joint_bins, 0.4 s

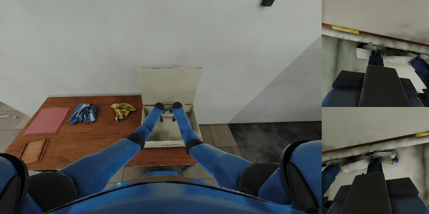R joints -9 23 64 -4 -63 10, 656 -142 70, 40 0 -91, -1 -100 0, 2. L joints -25 33 47 -11 -59 29, 657 -11 70, 41 0 -91, 0 -100 0, 2. Torso joints 784. Base. Camera 104 -3 901, 60 -2 -80, -4 -100 0

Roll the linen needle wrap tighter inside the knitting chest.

128 128 128 128 128 128 7 128 128 128 128 128 128 0 128 128 128 128
